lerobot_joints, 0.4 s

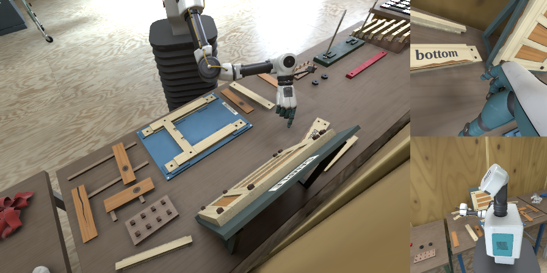R joints 6 47 88 8 -96 93, 371 -618 894, 2 -4 -100, -12 -99 4, 68, tips 15 -10 124, 15 103 124, 6 43 74, -10 40 66, -21 39 60. Torso joints 377. Base. Camera -15 -1191 1560, 3 62 -79, 99 -12 -6
{"j1.pos": 6.4, "j2.pos": 47.2, "j3.pos": 88.2, "j4.pos": 7.6, "j5.pos": -95.5, "j6.pos": 92.6, "grip.pos": 71, "thumb_x.pos": 14.8, "thumb_y.pos": -9.9, "thumb_z.pos": 123.7, "index_x.pos": 15.1, "index_y.pos": 103.4, "index_z.pos": 124.3, "middle_x.pos": 5.7, "middle_y.pos": 43.3, "middle_z.pos": 74.5, "ring_x.pos": -10.2, "ring_y.pos": 39.9, "ring_z.pos": 65.8, "little_x.pos": -21.1, "little_y.pos": 38.8, "little_z.pos": 59.7, "t1.pos": 377.3, "forward.pos": 0.0, "left.pos": 0.0, "turn_left.pos": 0.0}

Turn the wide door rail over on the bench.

{"j1.pos": 10.8, "j2.pos": 46.8, "j3.pos": 82.5, "j4.pos": 11.5, "j5.pos": -77.9, "j6.pos": 66.9, "grip.pos": 71, "thumb_x.pos": 14.8, "thumb_y.pos": -10.0, "thumb_z.pos": 124.0, "index_x.pos": 15.1, "index_y.pos": 103.6, "index_z.pos": 125.0, "middle_x.pos": 5.7, "middle_y.pos": 43.3, "middle_z.pos": 74.4, "ring_x.pos": -10.2, "ring_y.pos": 39.9, "ring_z.pos": 65.8, "little_x.pos": -20.7, "little_y.pos": 38.8, "little_z.pos": 59.7, "t1.pos": 377.3, "forward.pos": 0.0, "left.pos": 0.1, "turn_left.pos": 0.0}
